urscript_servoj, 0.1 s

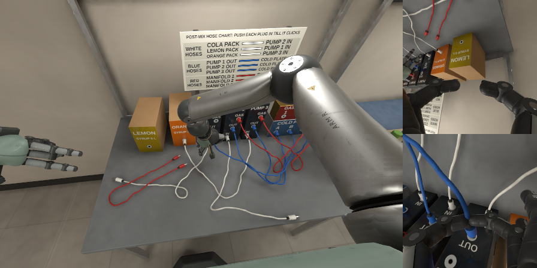R joints 97 6 -124 85 -75 -13 73, 601 -130 132, 32 -35 -88, -5 92 -39, 0, tips 0 -10 128, 23 78 145, 0 5 130, -23 78 145. L joints 127 100 -114 123 -62 8 -7, 492 389 333, 55 -38 -75, 58 82 0, 25, tips 0 22 129, 23 -103 129, 0 -21 130, -23 -102 129. Torso joints 813. Base. Camera 133 -7 738, 66 -9 -75, -13 -99 0
servoj([1.6993, 0.1059, -2.1628, 1.4877, -1.3051, -0.2207, 1.2822]) # right
rq_move(255) # right
set_thumb([0.000, -0.010, 0.128]) # right
set_index([0.023, 0.078, 0.145]) # right
set_middle([0.000, 0.005, 0.130]) # right
set_ring([-0.023, 0.078, 0.145]) # right
servoj([2.2211, 1.7441, -1.9922, 2.1530, -1.0872, 0.1453, -0.1192]) # left
rq_move(204) # left
set_thumb([0.000, 0.022, 0.129]) # left
set_index([0.023, -0.103, 0.129]) # left
set_middle([0.000, -0.021, 0.130]) # left
set_ring([-0.023, -0.102, 0.129]) # left
set_torso([0.813])
set_base([0.000, 0.000, 0.0000])

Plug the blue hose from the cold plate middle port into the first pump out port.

servoj([1.6337, 0.0181, -2.1943, 1.2869, -1.3221, -0.1795, 1.2830]) # right
set_thumb([0.000, 0.009, 0.113]) # right
set_index([0.023, 0.077, 0.145]) # right
set_middle([0.000, -0.025, 0.103]) # right
set_ring([-0.023, 0.077, 0.145]) # right
servoj([2.2210, 1.7449, -1.9922, 2.1548, -1.0874, 0.1449, -0.1186]) # left
set_base([0.000, 0.000, 0.0002])
